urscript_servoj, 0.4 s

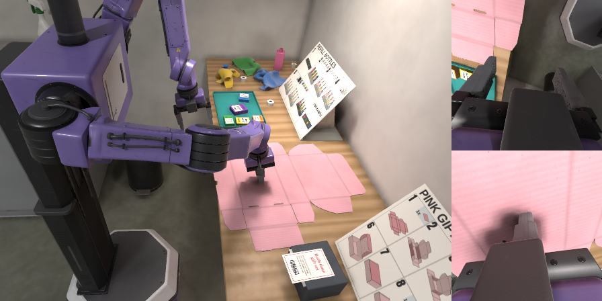R joints 87 6 61 69 -77 -64 -10, 566 1 867, 21 2 -98, 97 10 21, 0. L joints 154 4 25 144 -75 -22 21, 337 147 998, 20 2 -98, -97 -10 -20, 94. Torso joints 845. Base. Camera 341 -711 1632, 10 74 -66, 100 -6 7
servoj([1.5104, 0.1044, 1.0594, 1.2096, -1.3478, -1.1245, -0.1710]) # right
rq_move(255) # right
servoj([2.6941, 0.0650, 0.4382, 2.5079, -1.3132, -0.3855, 0.3578]) # left
rq_move(0) # left
set_torso([0.845])
set_base([0.000, 0.000, 0.0000])

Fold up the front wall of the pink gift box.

servoj([1.5737, 0.1743, 1.0072, 1.4966, -1.4641, -1.1113, 0.0665]) # right
servoj([2.6945, 0.0677, 0.4384, 2.5078, -1.3096, -0.3879, 0.3541]) # left
set_base([0.000, 0.000, -0.0004])
